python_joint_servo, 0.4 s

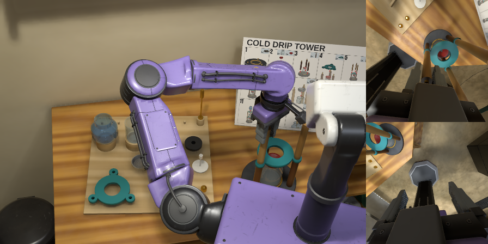R joints 146 42 68 122 101 104 -142, 342 -108 409, 0 0 -100, 0 -100 0, 94. L joints 122 39 64 110 -40 -94 147, 456 131 280, 0 1 -100, 82 -57 0, 29. Torso joints 813. Base. Camera -529 100 1377, 65 17 -74, 28 -96 2
right.servo_j([2.553, 0.725, 1.194, 2.124, 1.765, 1.819, -2.482])
right.gripper.move(0.094)
left.servo_j([2.130, 0.687, 1.123, 1.924, -0.706, -1.647, 2.568])
left.gripper.move(0.029)
torso.move(0.813)
base.move(0.000, 0.000, 0.000)

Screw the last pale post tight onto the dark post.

right.servo_j([2.554, 0.724, 1.194, 2.123, 1.766, 1.821, -2.482])
left.servo_j([2.163, 0.675, 1.085, 1.919, -0.687, -1.615, 2.708])
